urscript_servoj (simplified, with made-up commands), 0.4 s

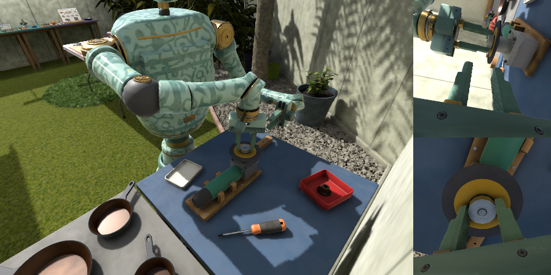R joints 92 5 -97 87 116 -99 -21, 441 39 131, 0 0 -100, -73 -69 0, 34. L joints 4 29 5 97 147 -96 36, 407 208 140, 19 -98 0, -1 0 -100, 26. Torso joints 348. Base. Camera 832 -388 585, -67 46 -58, 60 80 -5
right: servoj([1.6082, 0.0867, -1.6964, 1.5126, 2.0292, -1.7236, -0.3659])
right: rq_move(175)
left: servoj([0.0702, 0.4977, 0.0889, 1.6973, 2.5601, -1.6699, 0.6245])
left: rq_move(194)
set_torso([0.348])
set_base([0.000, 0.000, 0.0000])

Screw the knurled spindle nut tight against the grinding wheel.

right: servoj([1.7074, 0.0663, -1.8199, 1.5146, 2.0768, -1.5821, 0.4667])
right: rq_move(255)
left: servoj([0.0701, 0.4983, 0.0893, 1.6973, 2.5609, -1.6702, 0.6246])
set_base([0.000, 0.000, -0.0004])
